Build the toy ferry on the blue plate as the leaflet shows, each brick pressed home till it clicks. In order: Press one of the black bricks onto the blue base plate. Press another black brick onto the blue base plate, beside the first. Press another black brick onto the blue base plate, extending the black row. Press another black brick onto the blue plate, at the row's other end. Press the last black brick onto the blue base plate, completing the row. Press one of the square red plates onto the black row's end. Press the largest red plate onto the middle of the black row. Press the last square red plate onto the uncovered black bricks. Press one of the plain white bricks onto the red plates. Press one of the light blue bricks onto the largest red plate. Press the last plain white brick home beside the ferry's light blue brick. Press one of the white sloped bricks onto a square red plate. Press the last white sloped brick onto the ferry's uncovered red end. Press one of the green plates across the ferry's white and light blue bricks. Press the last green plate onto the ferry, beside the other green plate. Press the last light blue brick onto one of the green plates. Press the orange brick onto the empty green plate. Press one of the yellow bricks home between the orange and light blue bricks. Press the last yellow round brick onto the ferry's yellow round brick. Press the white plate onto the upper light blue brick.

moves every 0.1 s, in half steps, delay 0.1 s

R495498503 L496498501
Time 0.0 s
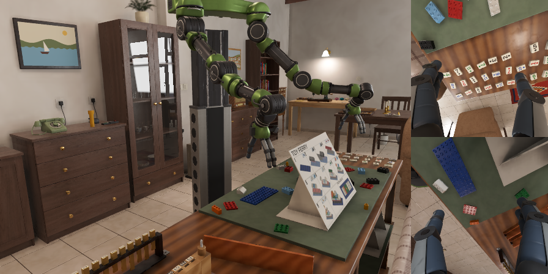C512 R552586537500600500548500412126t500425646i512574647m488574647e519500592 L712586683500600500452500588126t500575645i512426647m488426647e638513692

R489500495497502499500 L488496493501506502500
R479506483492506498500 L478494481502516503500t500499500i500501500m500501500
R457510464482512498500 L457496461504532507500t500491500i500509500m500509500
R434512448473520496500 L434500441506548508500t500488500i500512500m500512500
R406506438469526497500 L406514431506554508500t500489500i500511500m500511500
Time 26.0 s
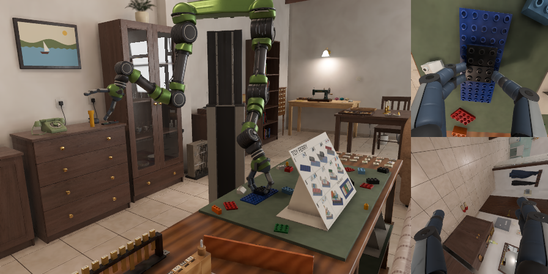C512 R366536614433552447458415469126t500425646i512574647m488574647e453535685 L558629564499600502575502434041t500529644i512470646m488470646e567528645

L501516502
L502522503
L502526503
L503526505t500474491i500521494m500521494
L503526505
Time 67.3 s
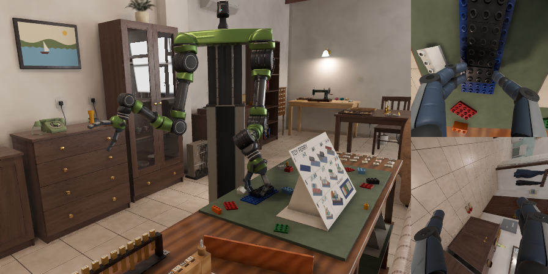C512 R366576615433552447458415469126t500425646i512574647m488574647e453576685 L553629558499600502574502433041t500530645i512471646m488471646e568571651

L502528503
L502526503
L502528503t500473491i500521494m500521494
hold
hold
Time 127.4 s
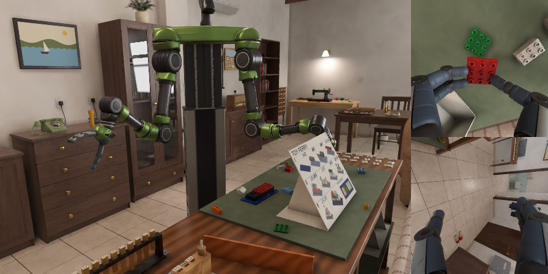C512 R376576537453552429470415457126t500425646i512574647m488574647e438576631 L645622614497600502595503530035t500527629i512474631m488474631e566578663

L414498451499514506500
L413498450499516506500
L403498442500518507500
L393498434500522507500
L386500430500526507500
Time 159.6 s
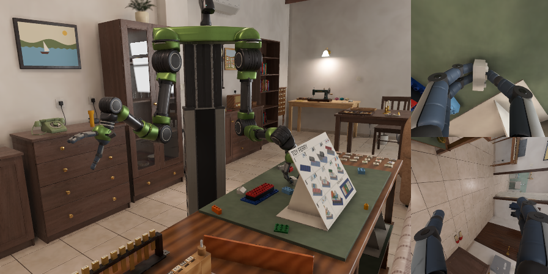C512 R376576537453552429470415457126t500425646i512574647m488574647e438576631 L605631598500600500599500511022t500521645i512482646m488482646e555578676

Lt500507500i500493500m500492500
Lt500505500
Li500495500
Lm500497500
hold
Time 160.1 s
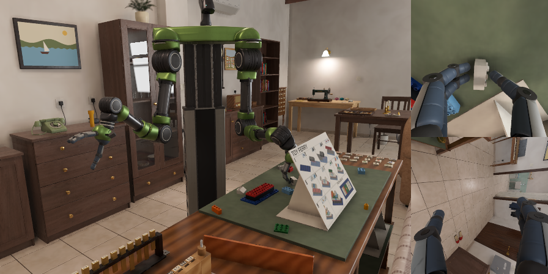C512 R376576537453552429470415457126t500425646i512574647m488574647e437576631 L605631598500600500599500511036t500527645i512474647m488474647e555578676

hold
L499490503
L499478503
L499462503
L501452502
L500444500
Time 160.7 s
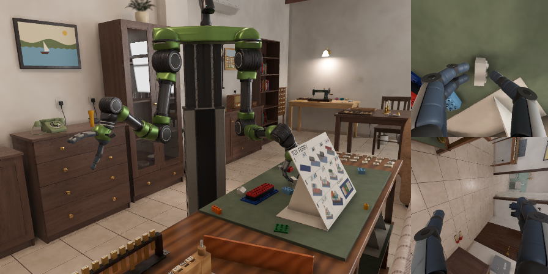C512 R376576537453552429470415457126t500425646i512574647m488574647e437576631 L604626598500600500599500511036t500527645i512474647m488473647e555578676

L501444502
L501454502
L501468502500498500500
L501486502500494500500
L501500502500492500500
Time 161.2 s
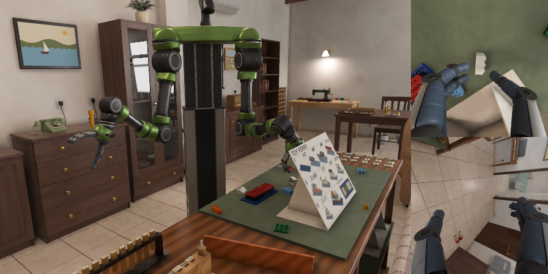C512 R376576537453552429470415457126t500425646i512574647m488574647e438576631 L604617598500600499599500512036t500527645i512474647m488473647e556578675

L499504503500492500500
hold
hold
L501500502
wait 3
L500510500500502500500
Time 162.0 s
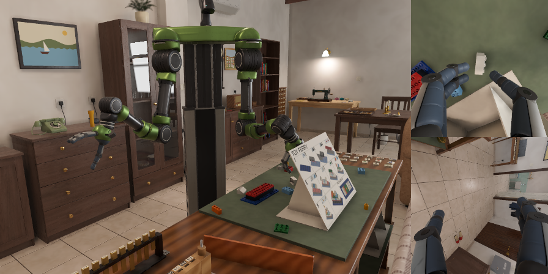C512 R376576537453552429470415457126t500425646i512574647m488574647e438576631 L605618598500600500599500516036t500527645i512474647m488473647e556578674

L498520501501504502500t500498500i500502500m500502500
L498524501t500497500
L499522503t500498500
L501514502t500497499i500503499m500503499
Lt500500501i500501500m500501500
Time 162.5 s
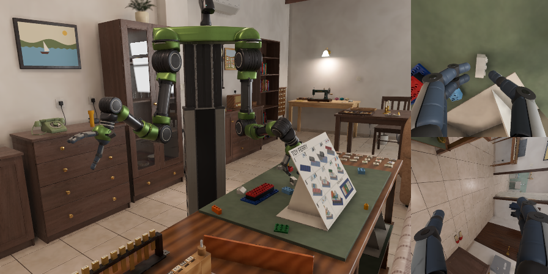C512 R376576537453552429470415457126t500425646i512574647m488574647e437576631 L604622598500600500599500514032t500525645i512476646m488475646e556578675

hold
Lt500501501
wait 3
L499504503
L499510503
L499522503
L501530502
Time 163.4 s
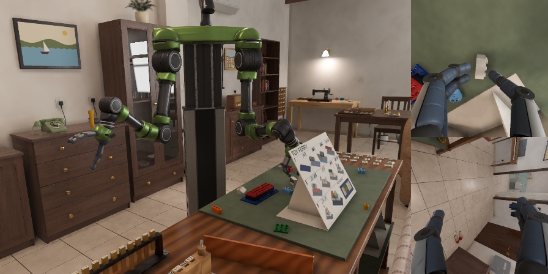C512 R376576537453552429470415457126t500425646i512574647m488574647e438576631 L604623598500600500599500514032t500525646i512476646m488476646e556578675

L501538502499500498500
L501540502
L499532503
L501520502
L501508502500500500500
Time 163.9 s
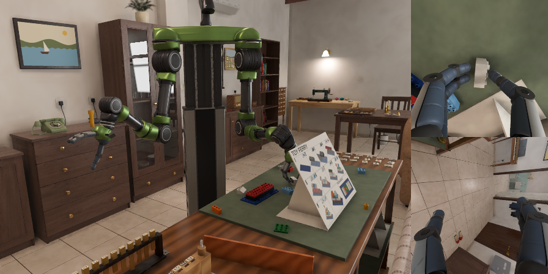C512 R376576537453552429470415457126t500425646i512574647m488574647e437576631 L604631598500600500599500514032t500525646i512476646m488476646e555578676

hold
hold
Lt500495500i500504500m500504500
Lt500494500m500505500
Li500505500
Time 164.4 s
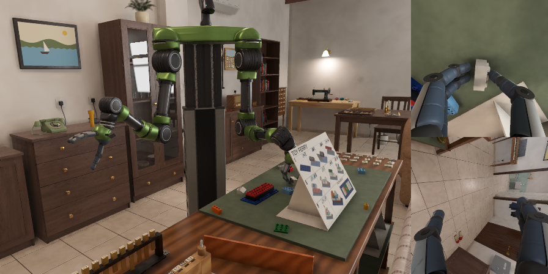C512 R376576537453552429470415457126t500425646i512574647m488574647e437576631 L604631598500600500599500514026t500522646i512478646m488478646e555578676

Lt500494500i500505500m500505500
Lt500494500i500505500m500505500
Lt500499500i500505500m500505500
Lt500496498i500502499m500502499
Lt500492496i500504498m500504498
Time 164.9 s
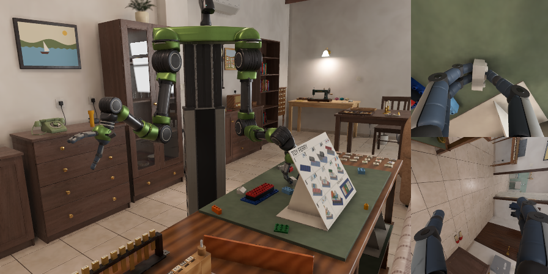C512 R376576537453552429470415457126t500425646i512574647m488574647e437576631 L604631598500600500599500514020t500519647i512482647m488482647e555578676

Lt500488495i500506497m500506497
hold
Lt500491497i500508498m500508498
hold
hold
L501480502
